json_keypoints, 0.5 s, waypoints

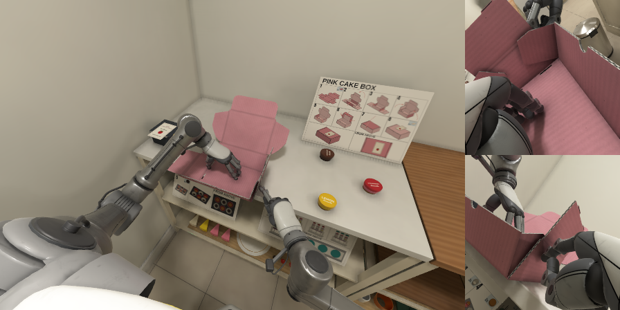R 480 64 871, 53 42 -74, 61 41 68, 0, tips 27 86 102, 30 118 131, 6 43 71, -11 40 63. L 555 277 876, 9 -3 -100, -7 100 -3, 104, tips 9 11 132, 25 -113 135, 6 -113 135, -11 -113 131. Base. Head 25 43. Camera 125 35 1433, 66 30 -68, 42 -91 0
{"right": {"points": [416.9, 13.8, 959.6, 474.3, 60.2, 864.5, 486.5, 68.5, 878.0], "thumb": [27.3, 85.6, 101.6], "index": [29.8, 118.2, 131.1], "middle": [5.5, 43.3, 70.6], "ring": [-10.6, 40.3, 63.1]}, "left": {"points": [544.9, 280.4, 995.0, 550.8, 339.1, 873.6, 560.1, 215.8, 877.5], "thumb": [8.7, 10.7, 132.1], "index": [24.9, -112.6, 134.8], "middle": [6.0, -113.1, 135.2], "ring": [-11.4, -113.2, 131.3]}, "base": [0.0, 0.0, 0.000], "head": [0.428, 0.754]}

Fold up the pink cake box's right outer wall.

{"right": {"points": [410.5, -31.6, 942.8, 463.9, 38.4, 860.8, 478.0, 41.1, 874.7], "thumb": [27.7, 86.0, 100.9], "index": [32.2, 122.3, 129.8], "middle": [6.0, 43.1, 69.8], "ring": [-10.6, 40.3, 63.0]}, "left": {"points": [546.2, 278.5, 979.1, 549.9, 339.0, 858.4, 558.8, 215.6, 860.3], "thumb": [9.6, 6.1, 133.3], "index": [24.9, -112.5, 134.8], "middle": [8.0, -118.1, 136.2]}, "head": [0.426, 0.755]}
